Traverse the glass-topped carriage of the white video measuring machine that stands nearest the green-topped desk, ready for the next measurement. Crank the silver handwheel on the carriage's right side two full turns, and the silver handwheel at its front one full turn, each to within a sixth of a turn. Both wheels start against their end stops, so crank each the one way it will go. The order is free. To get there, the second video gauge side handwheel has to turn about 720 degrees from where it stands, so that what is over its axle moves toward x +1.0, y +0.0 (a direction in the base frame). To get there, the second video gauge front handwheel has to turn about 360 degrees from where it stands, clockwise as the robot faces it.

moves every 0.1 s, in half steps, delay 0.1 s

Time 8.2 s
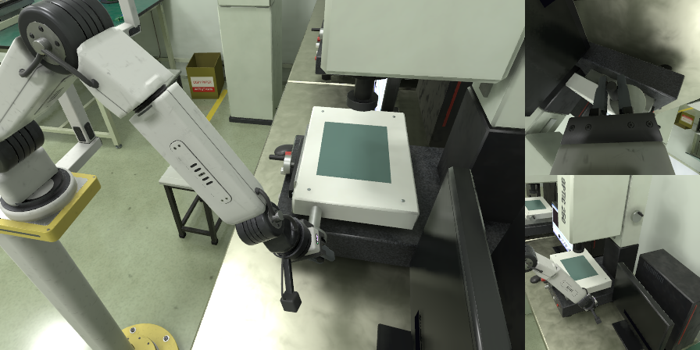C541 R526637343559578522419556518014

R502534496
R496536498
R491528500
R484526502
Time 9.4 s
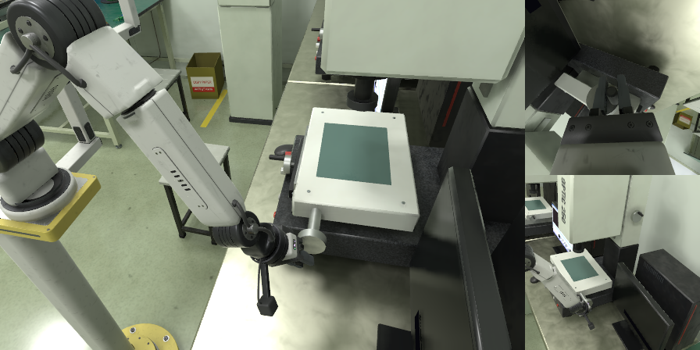C541 R516639343559578522419556518014

R499466497
R503468497
R511472494
R517474492
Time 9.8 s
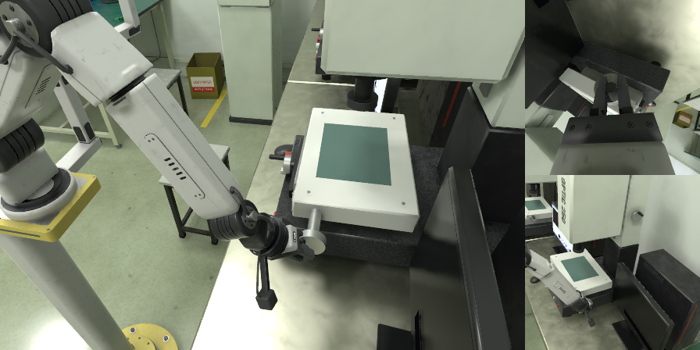C541 R516634343558578522419555518014

R519482493
R516492494
R513494495
hold
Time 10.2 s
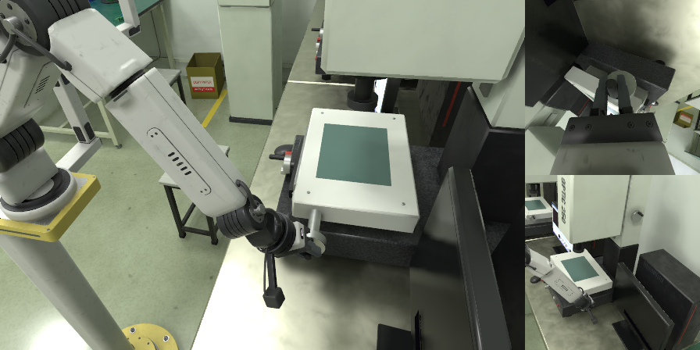C541 R519632342558578522419556518013

hold
R501494498499500497524
R497488497
R486478498500500500500
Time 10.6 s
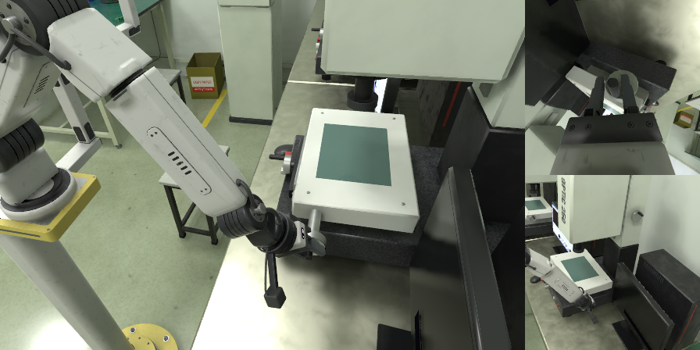C541 R519631342559578522419556518035

R477470498497498501500
R474466504490492498500
R476466514480486495500
R478466530476480496500
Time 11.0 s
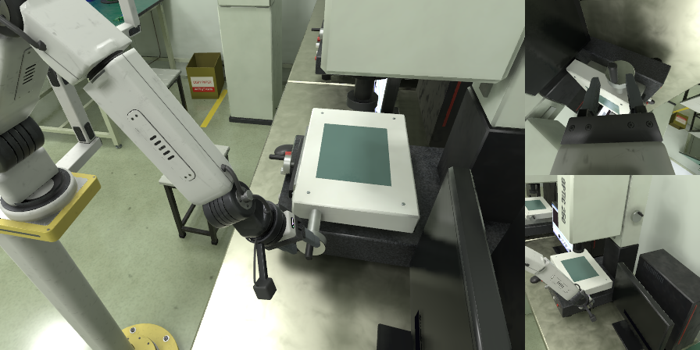C541 R515624342559578520419558512037

R478464545473476497500
R479468561473474497500
R483472571474474495500
R487478582476474496500
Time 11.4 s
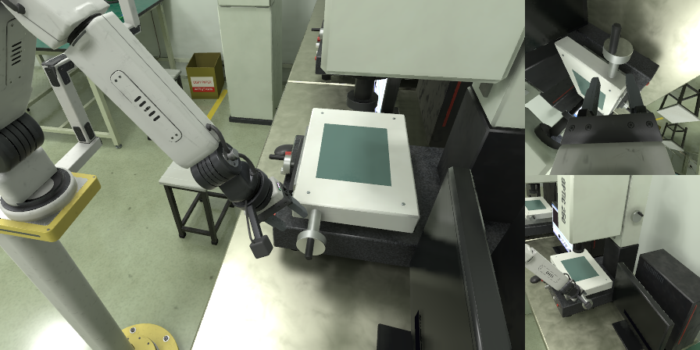C541 R510617352559580515422560486037

R489484589476474496500
R489492594475472497500
R491496594475472497500
R492502597476472496500
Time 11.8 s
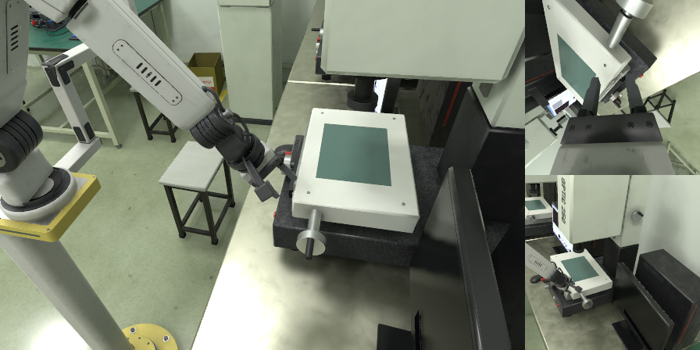C541 R507614372559580511429558460037

R493506598476472496500
R493514600475472497500
R493518600475472497500
R493524598475472497500
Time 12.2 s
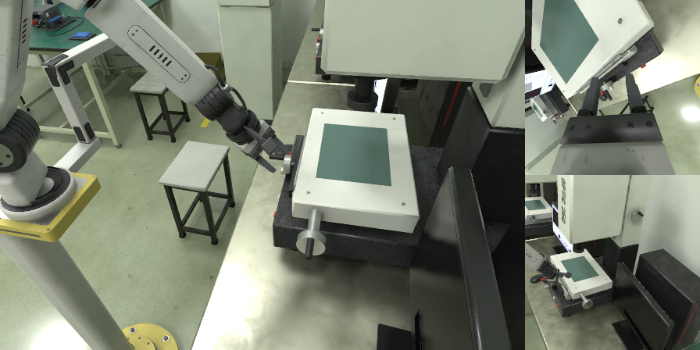C541 R505616393559581508441549436037

R496530597475472497500
R496536592475470497500
R496542588475470497500
R496550577472472498500
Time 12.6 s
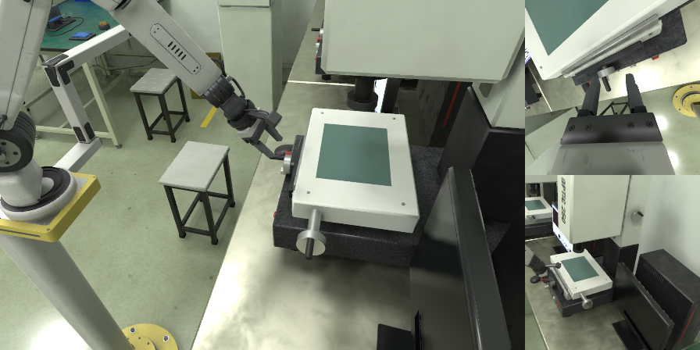C541 R504623413559581505458536417037

R499554565472474498500
R503556547474478499500
R505554533477482498500
R507554519486488498500
